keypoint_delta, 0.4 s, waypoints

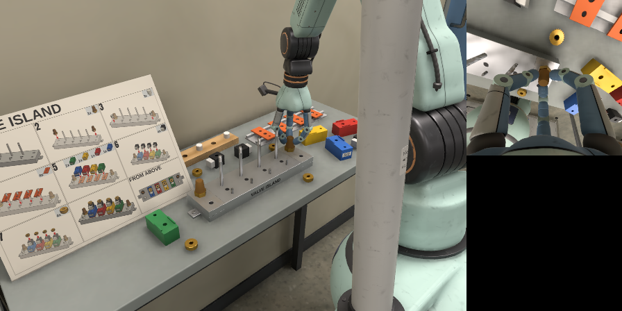R 137 519 895, -4 100 -4, 89 5 46, 21, tips 0 -19 146, 16 9 145, -16 7 146. Base. Camera 586, -2 54 84, 100 3 0

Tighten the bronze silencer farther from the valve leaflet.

R500500500487499494513501508t500494500i505503501m493506500 B500500500
